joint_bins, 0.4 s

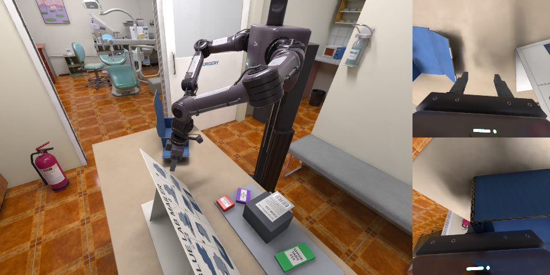R joints 78 30 -118 93 -39 -38 144, 541 -117 22, 51 0 -86, 1 100 0, 9. L joints 85 54 -112 92 -52 -13 126, 537 295 68, 26 0 -96, 0 100 0, 60. Torso joints 853. Base. Camera 479 922 635, -12 -81 -57, -99 13 2

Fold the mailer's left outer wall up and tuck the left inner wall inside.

128 128 128 128 128 128 128 1 108 124 120 124 167 109 120 139 128 128 128 128
